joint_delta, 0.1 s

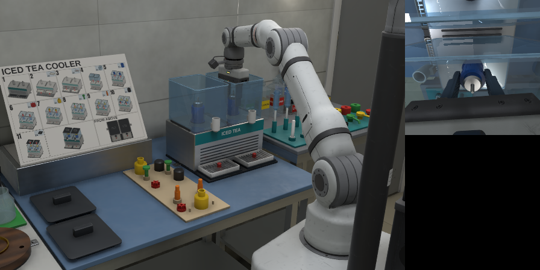R joints 28 47 54 -1 79 -110, 667 -324 194, -1 -1 -100, 99 -13 -1, 45. Torso joints 387. Camera -405 960 691, 64 -68 -35, -72 -69 2

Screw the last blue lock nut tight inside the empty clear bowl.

R500496507500494805490
